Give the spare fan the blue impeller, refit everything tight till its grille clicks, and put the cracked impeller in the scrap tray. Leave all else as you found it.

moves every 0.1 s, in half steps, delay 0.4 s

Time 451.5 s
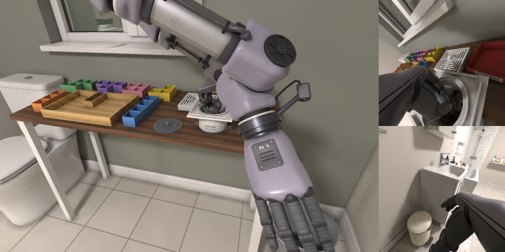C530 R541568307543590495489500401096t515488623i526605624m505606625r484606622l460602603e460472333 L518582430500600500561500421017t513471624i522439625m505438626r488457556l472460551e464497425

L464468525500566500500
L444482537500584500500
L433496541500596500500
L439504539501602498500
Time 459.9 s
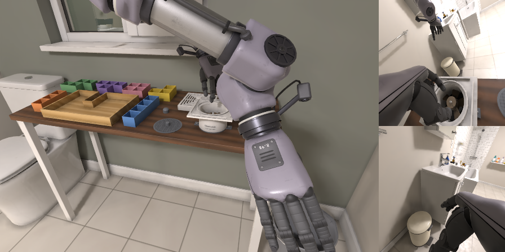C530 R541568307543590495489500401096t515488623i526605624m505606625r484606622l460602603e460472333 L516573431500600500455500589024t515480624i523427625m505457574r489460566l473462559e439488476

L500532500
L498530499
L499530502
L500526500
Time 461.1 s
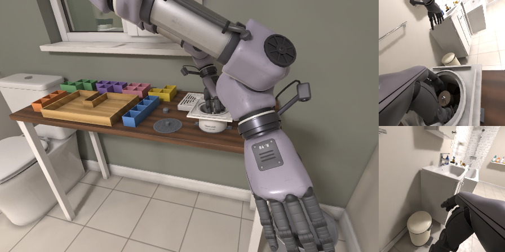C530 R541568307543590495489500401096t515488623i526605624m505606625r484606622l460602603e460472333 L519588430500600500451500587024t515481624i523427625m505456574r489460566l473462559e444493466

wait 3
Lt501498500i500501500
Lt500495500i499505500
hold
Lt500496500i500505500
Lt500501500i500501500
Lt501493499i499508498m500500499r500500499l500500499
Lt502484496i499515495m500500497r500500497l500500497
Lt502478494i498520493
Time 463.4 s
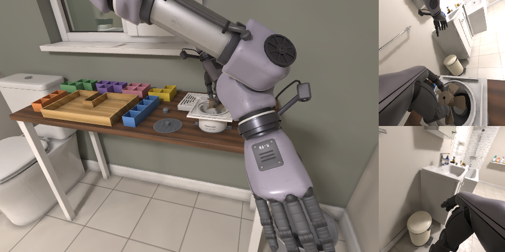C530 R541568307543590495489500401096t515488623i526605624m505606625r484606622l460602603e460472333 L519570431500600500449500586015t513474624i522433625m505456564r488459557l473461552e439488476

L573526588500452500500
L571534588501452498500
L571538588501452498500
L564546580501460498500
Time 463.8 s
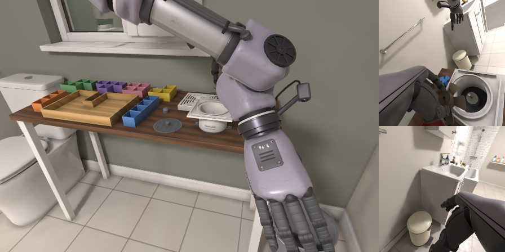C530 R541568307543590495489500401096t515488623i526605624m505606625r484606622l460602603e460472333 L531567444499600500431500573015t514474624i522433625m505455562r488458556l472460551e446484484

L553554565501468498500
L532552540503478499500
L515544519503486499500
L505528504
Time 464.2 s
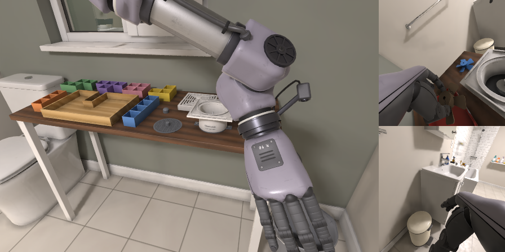C530 R541568307543590495489500401096t515488623i526605624m505606625r484606622l460602603e460472333 L545575462500600499412500547015t514474624i522433625m505455562r488458556l472460551e456485482

L500512500
hold
hold
L502518501
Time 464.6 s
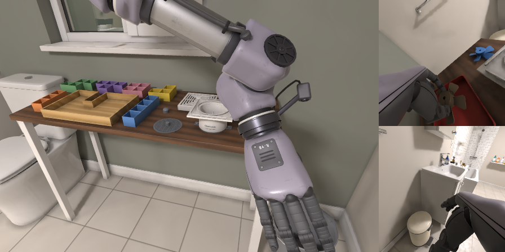C530 R541568307543590495489500401096t515488623i526605624m505606625r484606622l460602603e460472333 L549584468500600500407500537015t514474624i522433625m505455562r488458556l472460551e462488475

L501536503503500499500
L501542503
L501536503
L503526504
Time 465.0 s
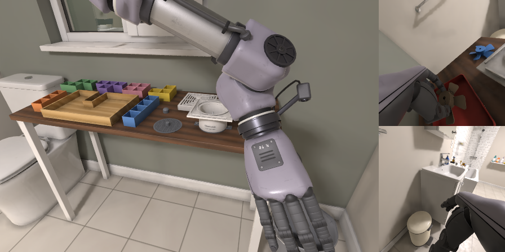C530 R541568307543590495489500401096t515488623i526605624m505606625r484606622l460602603e460472333 L549585468500600500407500537015t514474624i522433625m505455562r488458556l472460551e463488474

L502516501
L500510500
hold
hold
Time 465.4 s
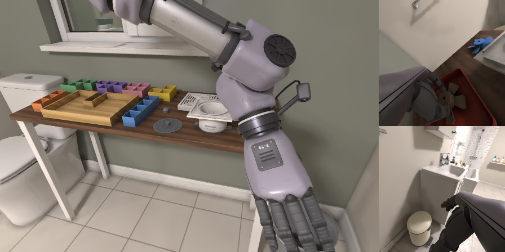C530 R541568307543590495489500401096t515488623i526605624m505606625r484606622l460602603e460472333 L550593468501600501407500537015t514474624i522433625m505455562r488458556l472460551e469489469

hold
Lt503490498i499510497
L498500499t500501500i500501500
Li500499500
hold
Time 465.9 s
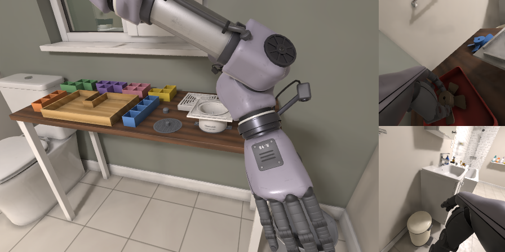C530 R541568307543590495489500401096t515488623i526605624m505606625r484606622l460602603e460472333 L550594469500600501407500537015t514474624i522433625m505455562r488458556l472460551e471489468

L500500500t501500500i500499500
Lt500501500
L500498500t500505500i500496500m500500501
L500494500t501510500i501491500m500501505r500502505l500501504
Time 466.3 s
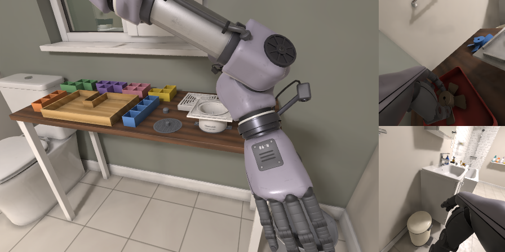C530 R541568307543590495489500401096t515488623i526605624m505606625r484606622l460602603e460472333 L550594468500600501407500537018t514476624i522431625m505455562r488458556l472460551e470489468

L500480496500502500500t501508500i501493500m500502507r500503506
L502462486500504500500t501504500m500502507r500501507l500501504
L506448461500508500500i500499500m500500506r500500505l500501504
L509446431500512500500m500499504r500500504l500501504
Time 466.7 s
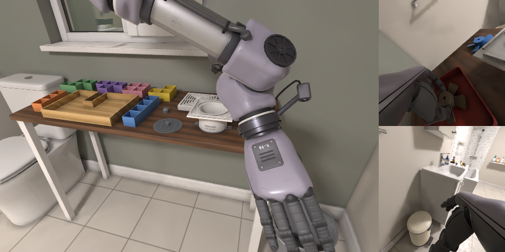C530 R541568307543590495489500401096t515488623i526605624m505606625r484606622l460602603e460472333 L550593468500600501407500537025t514481624i523426626m505456564r488458557l472460552e470489468

L511456403500518500500m500499503l500501503
L511472390498522499500l500501502
L514480383497522501500
L516486379499524502500
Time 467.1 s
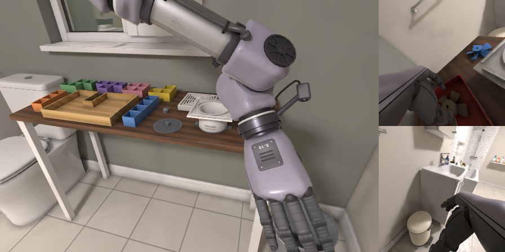C530 R541568307543590495489500401096t515488623i526605624m505606625r484606622l460602603e460472333 L551584461500600502409500542031t515485624i523422625m505457573r489460565l473461557e463489471

L514498383500524500500
L514510384498522499500
L510530405497518501500
L510546429499514502500
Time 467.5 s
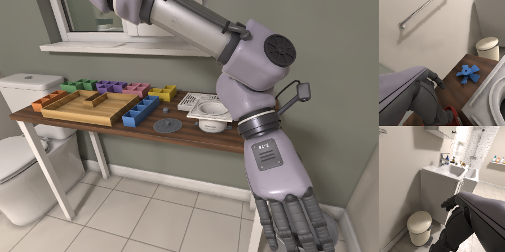C530 R541568307543590495489500401096t515488623i526605624m505606625r484606622l460602603e460472333 L554579437500600501417499556031t515485624i523422626m505456574r489460566l473462559e463494461

L505550458500508500500
L502542481500504500500
L499524497500502500500
hold
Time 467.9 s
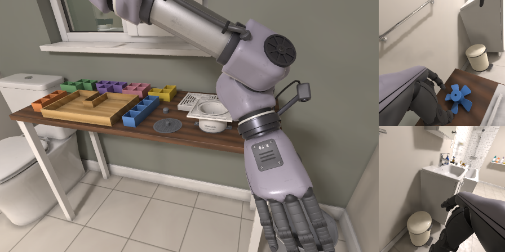C530 R541568307543590495489500401096t515488623i526605624m505606625r484606622l460602603e460472333 L556585417500600500425500566031t515485624i523422626m505456574r489460566l473462559e471495445

hold
L500510500t500498500i500502500
L501520498t500495500i500505500
L501522498
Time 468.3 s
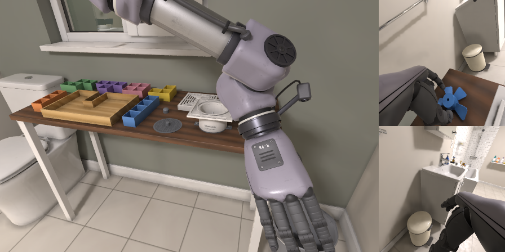C530 R541568307543590495489500401096t515488623i526605624m505606625r484606622l460602603e460472333 L556590414500600500427500568031t515485624i523422626m505456574r489460566l473462559e476494440

L501518498t500496500i500505500
L500512500t500496500i500505500
Li500505500
Lt500497500i500505500
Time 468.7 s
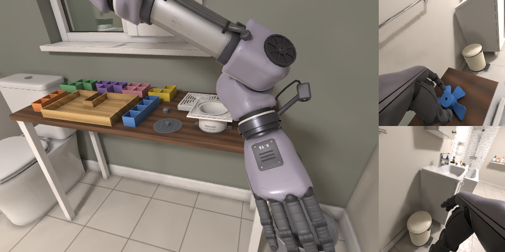C530 R541568307543590495489500401096t515488623i526605624m505606625r484606622l460602603e460472333 L556593414500600500427500568025t515482624i523426625m505456574r489460566l473462559e479493438

Lt500496500i500505500
Lt500499500i500501500
Lt501492499i500508498m500500499r500500499l500500499
Lt502484496i499516495m500500497r500500497l500500497
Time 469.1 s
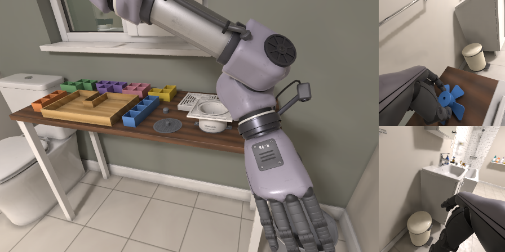C530 R541568307543590495489500401096t515488623i526605624m505606625r484606622l460602603e460472333 L557595414500600500427500568019t515478624i522432626m505456574r489460566l473462559e481492437

Lt502479494i499520492
Li498519493m500500497r500500497l500500498
Lt503479495i498521493m500500497r500500497l500500498
Lm500500497l500500498
Lm500500497r500500497l500500498
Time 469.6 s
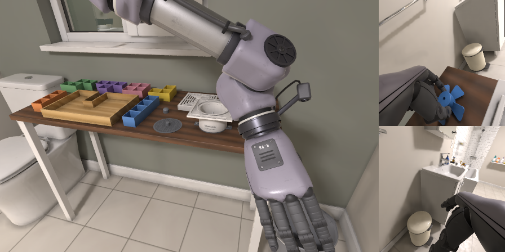C530 R541568307543590495489500401096t515488623i526605624m505606625r484606622l460602603e460472333 L556595414500600500427500568016t515476624i522434625m505456572r489460564l473462557e481492437

hold
L500496500t505479494m500500497r500499497l500499498
L500476500
L495448502500498500500m500500497l500499498
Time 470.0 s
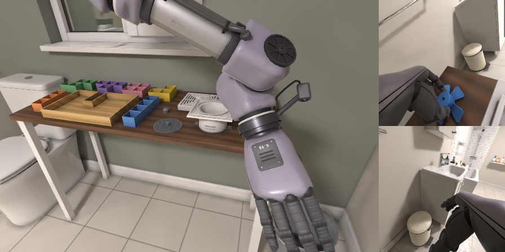C530 R541568307543590495489500401096t515488623i526605624m505606625r484606622l460602603e460472333 L556595414500600500427500568016t513476624i522435625m505456568r489460560l473462555e481492437

L486418506500496500500m500499498r500499499
L472398511500494500500
L455404520500494500500t505479494i498521492m500499499r500499499l500499499
L432424530500494500500
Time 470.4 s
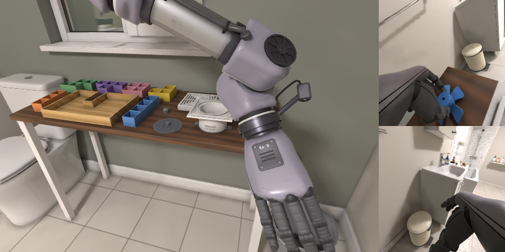C530 R541568307543590495489500401096t515488623i526605624m505606625r484606622l460602603e460472333 L556591414500600500427500568016t513476624i522434626m505456565r488459557l473462553e475494440

L408452538499492502500
L394478544497492501500
L388498548498494499500
L391510547500494500500
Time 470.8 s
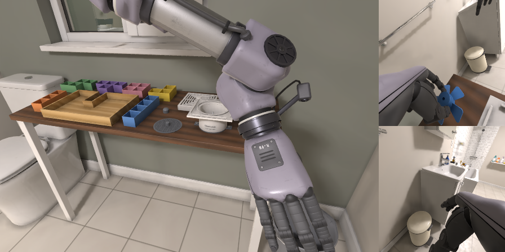C530 R541568307543590495489500401096t515488623i526605624m505606625r484606622l460602603e460472332 L549572417500600501424500565016t513476624i522434626m505455563r488458556l472461551e455497454

L419526534t506479494r500499500l500499500
L453534519
L483524507
hold
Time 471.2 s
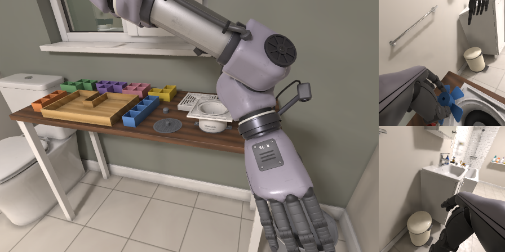C530 R541568307543590495489500401096t515488623i526605624m505606625r484606622l460602603e460472333 L527568426501600500421500561016t513476624i522434626m505455563r488458556l472460551e434492466

hold
hold
L501506498499500502500
L501514498t504482496i498518494
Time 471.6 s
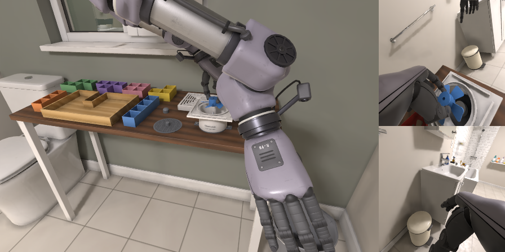C530 R541568307543590495489500401096t515488623i526605624m505606625r484606622l460602603e460472333 L518573430500600500420500560016t515476624i522434626m505455563r488457556l472459551e430491467

L501516498497500501500t504488498i499512497
L500516500t503491498i499510497
L500520500
L500524500i499510497
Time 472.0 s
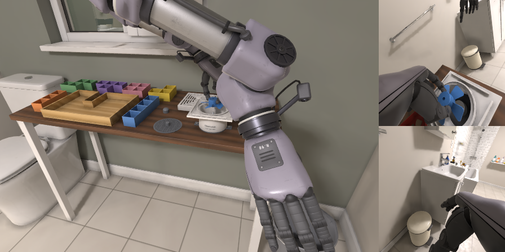C530 R541568307543590495489500401096t515488623i526605624m505606625r484606622l460602603e460472333 L518574430500600500420500560016t515476624i522434626m505455563r488457556l472459551e430491467

L500522500t501489498
L500518500
hold
L498504499
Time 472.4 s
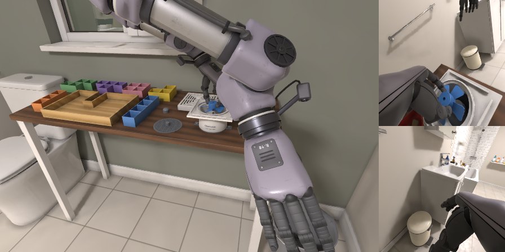C530 R541568307543590495489500401096t515488623i526605624m505606625r484606622l460602603e460472333 L519578430499600499420500560018t516477624i522434626m505455563r488457556l472459551e432492465

hold
hold
L500518500
L500536500
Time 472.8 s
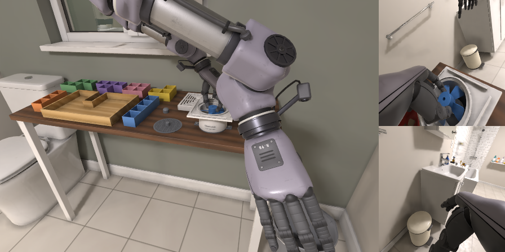C530 R541568307543590495489500401096t515488623i526605624m505606625r484606622l460602603e460472333 L519581430499600499420500560018t515477624i522434626m505455563r488457556l472459551e433493464

L500538500
L499530502t502488498i499511497
L499516502t501490498i499509498
hold
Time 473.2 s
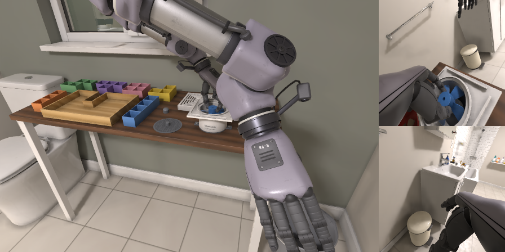C530 R541568307543590495489500401096t515488623i526605624m505606625r484606622l460602603e460472333 L519583429500600499420500560017t516477624i522435625m505455563r488457556l472459551e434493462

hold
Lt501491498i499510497
Lt501493499i499508498
Lt500498500i500503500
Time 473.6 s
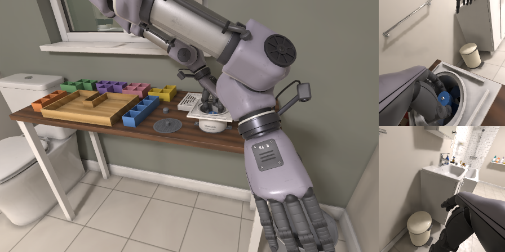C530 R541568307543590495489500401096t515488623i526605624m505606625r484606622l460602603e460472333 L518589429499600499420500560017t516476624i522434626m505455563r488457556l472459551e436494460

L502498501t500501500i500499500
hold
Lt500501500i500499500
Li500499500
Lt500503500i500497500
L500498500t500506500i501493500m500501503r500501503l500501502
L500494500t500504500m500501506r500501505l501502505
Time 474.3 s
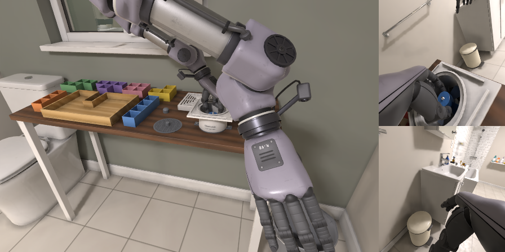C530 R541568307543590495489500401096t515488623i526605624m505606625r484606622l460602603e460472333 L519588429499600499420500560019t516478625i522432626m505455563r488457556l472459551e436494460

L500478500t499501500i500497500m500500506r500501505l501502506
L500460500m500500506r500501505l500502505
L499450502m500500505r500501504l500501503
L497456501m500501504r500501504l500500502
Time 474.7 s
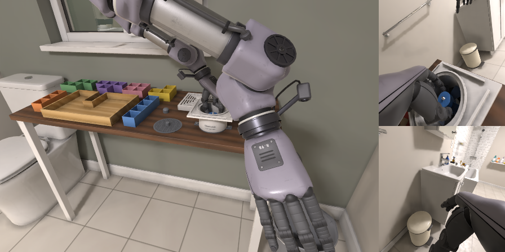C530 R541568307543590495489500401096t515488623i526605624m505606625r484606622l460602603e460472333 L519588429499600499420500560026t516482625i523427626m505456565r488458558l472460552e435494461

L500472500
L501490498l500500501
hold
L500500500
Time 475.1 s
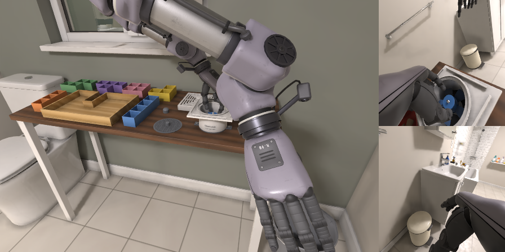C530 R541568307543590495489500401096t515488623i526605624m505606625r484606622l460602603e460472333 L519580430500600499420500560026t515482625i523425626m505456572r489459564l473462558e432492465

hold
Lt500503501i500495501m500500505
Lt500512501i501485501m500495523
Lt500522500i502476500m500471544
Lt500525498i502477498m500448543
Lt500518497i501485497m500446524
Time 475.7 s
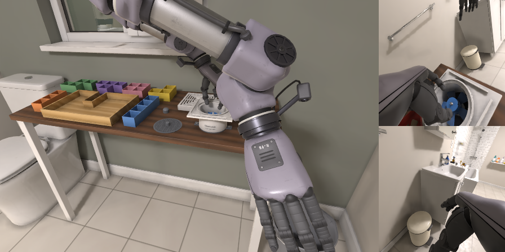C530 R541568307543590495489500401096t515488623i526605624m505606625r484606622l460602603e460472333 L519578430499600499420500560026t515482625i523425626m505457574r489459566l473462559e432492465

Lm500466505
Lm500485499
hold
Lm500492500
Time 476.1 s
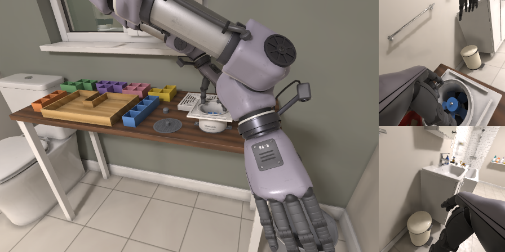C530 R541568307543590495489500401096t515488623i526605624m505606625r484606622l460602603e460472333 L519578430499600499420500560084t515507624i526398626m505418624r489459566l473462559e432492465

Lm500491500
Lm500490499
Lt500494501i500501500m500497499
L501492498t500490501i500504501m500503499
L498484499499502502500t500488501i499507501m500507499
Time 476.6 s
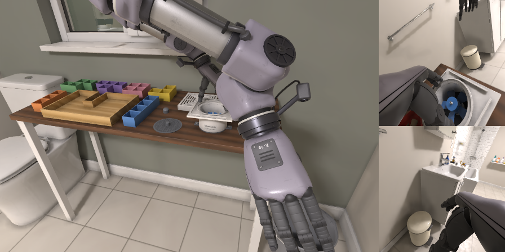C530 R541568307543590495489500401096t515488623i526605624m505606625r484606622l460602603e460472333 L518578430499600499420500560096t515512623i526394624m505399626r489459566l473462559e431492465

L488482507499506502500t500489501i499509501m500511500
L479482516500510500500t500490500i499510500m500511500
L466486524500514500500t500490500i499510500m500511500
L457492528500518500500t500489500i499510500m500511500
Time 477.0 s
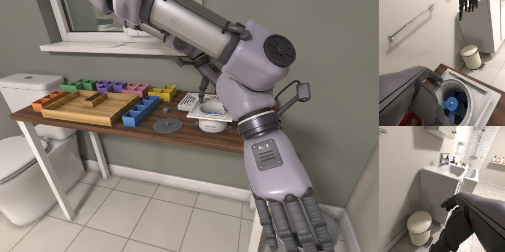C530 R541568307543590495489500401096t515488623i526605624m505606625r484606622l460602603e460472333 L518576429500600499420500560090t515504624i526397625m505400625r489459566l473462559e431491466

L449500533500524500500t500489500i499510500m500511500
L445504536500528500500t500496500i499510500m500505500
L443506539500532500500t500498500i500505500m500505500
L443506539500534500500t500498500i500504500
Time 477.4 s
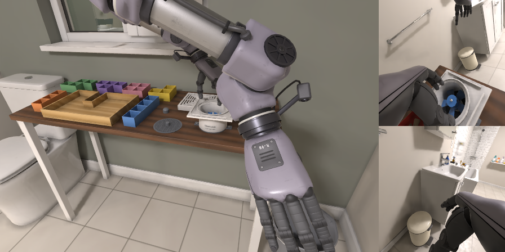C530 R541568307543590495489500401096t515488623i526605624m505606625r484606622l460602603e460472333 L513573433499600499425500566063t515491624i524411626m505415625r489459566l473462559e427487474

L441506538500538500500t500499500m500501500
L442506537498538499500t501491499i500506499m500504499r500500499l500500499
L443506539497540501500t500499500i500502500m500501500r500501500l500500501
L443508539499538502500m500499500l500500501
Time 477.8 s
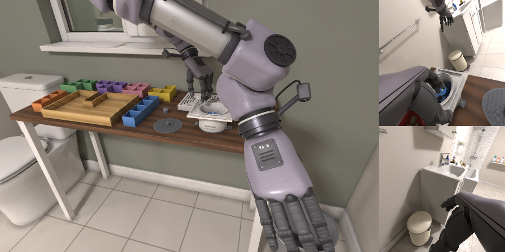C530 R541568307543590495489500401096t515488623i526605624m505606625r484606622l460602603e460472333 L501574441499600500441500580047t515484625i523421626m505423625r489459566l473462559e426479485

L443512539500538500500r500500501
L442516537500538500500m500499500
L445520536501536503500l500500499
L447528537501534503500
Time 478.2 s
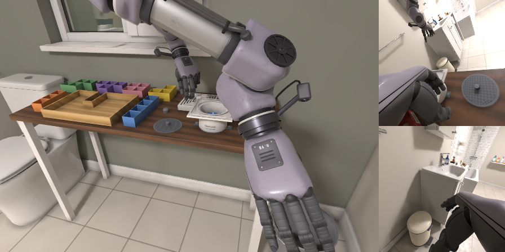C530 R541568307543590495489500401096t515488623i526605624m505606625r484606622l460602603e460472333 L491575448500600499462501592038t515479624i523426625m505426625r489460565l473462559e427473493

L450544534500532500500
L457556528500530500500
L472554517500522500500
L485544508500514500500
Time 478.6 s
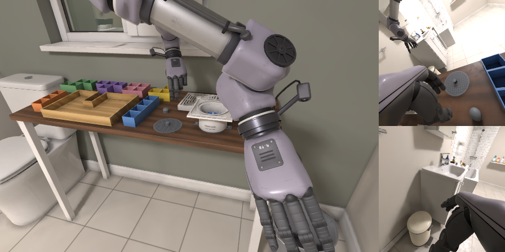C530 R541568307543590495489500401096t515488623i526605624m505606625r484606622l460602603e460472333 L479578456500600500488500599042t515482625i523424626m505424625r489460566l473462560e429469498

L496526505502506501500
L500510500
hold
hold
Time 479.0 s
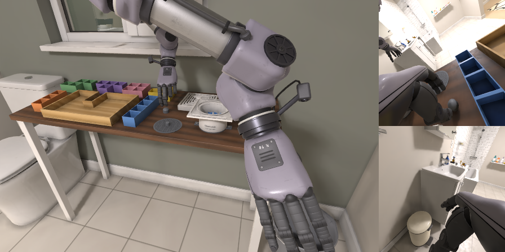C530 R541568307543590495489500401096t515488623i526605624m505606625r484606622l460602603e460472333 L470588461500600499508501600042t515482625i523424626m505424625r489460566l473462559e430474493

L500512500t500498500i500502500m500501500
L501524498t500495500i499506500m500504500
L502530496t500495500
L503526499t500495500i499506500m500504501
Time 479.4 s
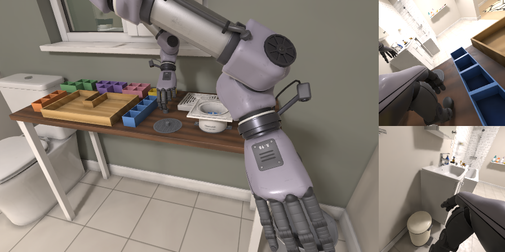C530 R541568307543590495489500401096t515488623i526605624m505606625r484606622l460602603e460472333 L469592462500600500511500599042t515482625i523424626m505424625r489460566l473462559e431477491

L502516501t500495500i499506500m500504501
Lt500495500i499506500m500505500
Lt500495500i499506500m500506500
Lt500495500i499507500m500506500
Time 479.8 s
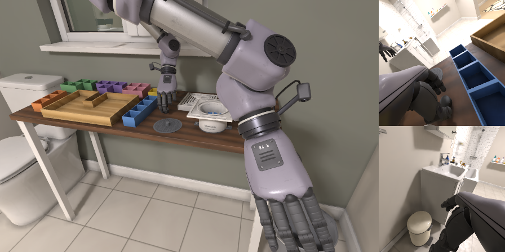C530 R541568307543590495489500401096t515488623i526605624m505606625r484606622l460602603e460472333 L470597461500600500511500599033t515477625i523430626m505428625r489460566l473462559e433481486

Lt500500499i500502500m500506500
Li500501499m500506500
Lt501486496i499509497m500505497r500500499
Lt502473492i499515495m500508495r500500497l500500498
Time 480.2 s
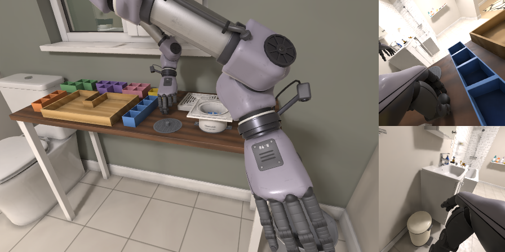C530 R541568307543590495489500401096t515488623i526605624m505606625r484606622l460602603e460472333 L470598461500600500511500599022t515473625i522436626m505434626r489460566l473462559e433481486

Lt503469490i499516495m500510495
Lm500512495r500500497l500500497
Li499517494r500500497
Lt504472489m500513494r500500497l500500498
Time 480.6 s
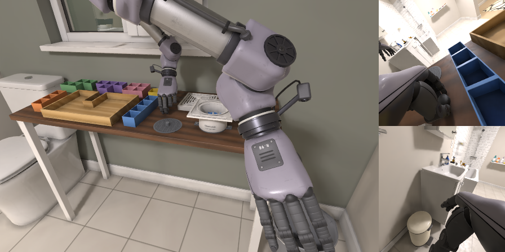C530 R541568307543590495489500401096t515488623i526605624m505606625r484606622l460602603e460472333 L470598461500600500511500599020t515473624i522438626m505438626r489460566l473462559e433481486

Lt504471489r500500497l500500498
L501498498500498500500i499518493r500499497l500500498
L509484495500486500500t505470488m500514494l500499498
L519468489500468500500i498519493r500499497l500499498
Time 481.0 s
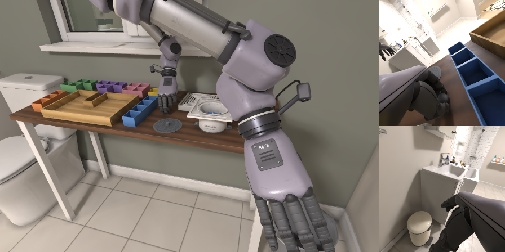C530 R541568307543590495489500401096t515488623i526605624m505606625r484606622l460602603e460472333 L470598462500600500511500599018t514470624i522438626m505437625r489460562l473462556e433481486

L532456480500444500500t505469487m500514493r500499498l500499498
L543452470500424500500
L546458469500418500500
L541464471501418498500r500499499l500499499
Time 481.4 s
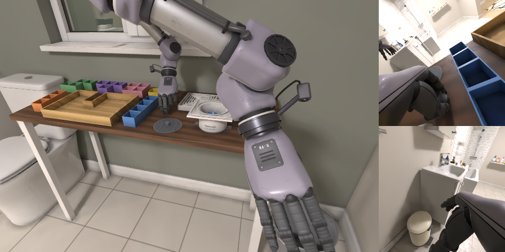C530 R541568307543590495489500401096t515488623i526605624m505606625r484606622l460602603e460472333 L471596461500600500507500600018t514470624i522438626m505437625r488459558l473462554e432480487

L536470475499424497500
L531472477499430497500
L527476480501438498500
L524480483501442498500
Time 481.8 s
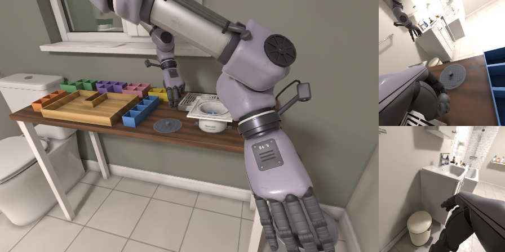C530 R541568307543590495489500401096t515488623i526605624m505606625r484606622l460602603e460472333 L480587455498600501454499589017t515470624i522438626m505437625r488458556l473461552e421474490

L521482484502446496500
L520482485502448496500
L519484483501448498500
L524482483501440498500
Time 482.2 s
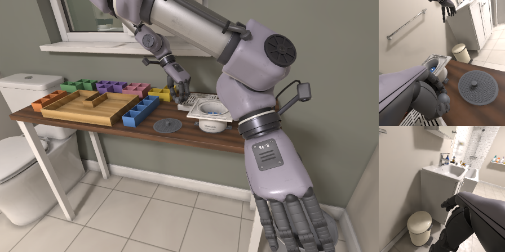C530 R541568307543590495489500401096t515488623i526605624m505606625r484606622l460602603e460472333 L486581451498600499417499556017t515470624i522438626m505437625r488457556l472460551e410477480

L527480482501432498500
L530476479501422498500
L535472477501412498500
L540470473500404500500
